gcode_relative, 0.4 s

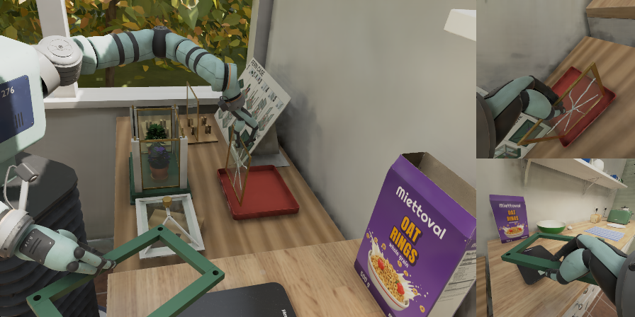R 501 -206 277, 42 59 -69, 88 -44 16, 3, tips 10 25 104, 13 52 105, 5 30 62. L 539 366 184, -14 -17 -98, -87 -44 21, 0, tips 13 -33 104, 16 -44 103, 4 -43 101. Base. Camera 771 -520 712, -22 82 -53, 95 31 9

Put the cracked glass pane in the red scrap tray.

T1 G91 G1 X0.0 Y0.0 Z0.0 A0.0 B0.0 C0.0 S0.0
T2 G91 G1 X9.4 Y6.0 Z-29.3 A0.4 B1.4 C0.6 S0.1
